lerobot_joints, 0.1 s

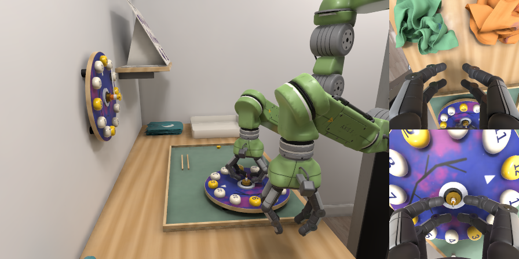R joints -31 3 27 89 106 163 164, 432 13 49, 0 0 -100, 89 -45 0, 32, tips 18 -24 130, 18 24 131, -18 13 130, -18 -12 130. L joints 22 -26 83 59 113 157 -100, 431 339 123, 0 0 -100, 98 -18 0, 29, tips 19 23 147, 18 -23 146, -18 -23 146, -18 22 146. Torso joints 700. Base. Camera 643 784 463, -5 -96 -29, -100 6 -2
{"right_j1.pos": -31.0, "right_j2.pos": 2.6, "right_j3.pos": 26.7, "right_j4.pos": 88.8, "right_j5.pos": 106.0, "right_j6.pos": 163.4, "right_j7.pos": 163.9, "right_grip.pos": 25, "right_thumb_x.pos": 17.9, "right_thumb_y.pos": -23.8, "right_thumb_z.pos": 130.3, "right_index_x.pos": 18.4, "right_index_y.pos": 23.8, "right_index_z.pos": 130.8, "right_middle_x.pos": -18.4, "right_middle_y.pos": 12.9, "right_middle_z.pos": 130.1, "right_ring_x.pos": -18.4, "right_ring_y.pos": -12.3, "right_ring_z.pos": 129.8, "left_j1.pos": 22.0, "left_j2.pos": -26.1, "left_j3.pos": 83.4, "left_j4.pos": 58.7, "left_j5.pos": 112.8, "left_j6.pos": 156.5, "left_j7.pos": -99.6, "left_grip.pos": 23, "left_thumb_x.pos": 18.6, "left_thumb_y.pos": 22.8, "left_thumb_z.pos": 146.6, "left_index_x.pos": 18.4, "left_index_y.pos": -22.6, "left_index_z.pos": 146.4, "left_middle_x.pos": -18.4, "left_middle_y.pos": -22.8, "left_middle_z.pos": 146.5, "left_ring_x.pos": -18.4, "left_ring_y.pos": 22.3, "left_ring_z.pos": 146.4, "t1.pos": 699.6, "forward.pos": 0.0, "left.pos": 0.0, "turn_left.pos": 0.0}

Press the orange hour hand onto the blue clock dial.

{"right_j1.pos": -31.0, "right_j2.pos": 1.1, "right_j3.pos": 30.5, "right_j4.pos": 86.8, "right_j5.pos": 104.5, "right_j6.pos": 165.1, "right_j7.pos": 162.4, "right_grip.pos": 28, "right_thumb_x.pos": 18.9, "right_thumb_y.pos": -23.8, "right_thumb_z.pos": 130.3, "right_index_x.pos": 18.4, "right_index_y.pos": 25.8, "right_index_z.pos": 130.8, "right_middle_x.pos": -18.4, "right_middle_y.pos": 22.6, "right_middle_z.pos": 130.5, "right_ring_x.pos": -18.4, "right_ring_y.pos": -22.8, "right_ring_z.pos": 130.2, "left_j1.pos": 22.0, "left_j2.pos": -26.1, "left_j3.pos": 83.3, "left_j4.pos": 58.7, "left_j5.pos": 112.8, "left_j6.pos": 156.5, "left_j7.pos": -99.6, "left_grip.pos": 23, "left_thumb_x.pos": 18.6, "left_thumb_y.pos": 22.2, "left_thumb_z.pos": 146.5, "left_index_x.pos": 18.4, "left_index_y.pos": -22.9, "left_index_z.pos": 146.5, "left_middle_x.pos": -18.4, "left_middle_y.pos": -23.2, "left_middle_z.pos": 146.6, "left_ring_x.pos": -18.4, "left_ring_y.pos": 22.2, "left_ring_z.pos": 146.3, "t1.pos": 699.7, "forward.pos": -0.2, "left.pos": -0.1, "turn_left.pos": 0.0}
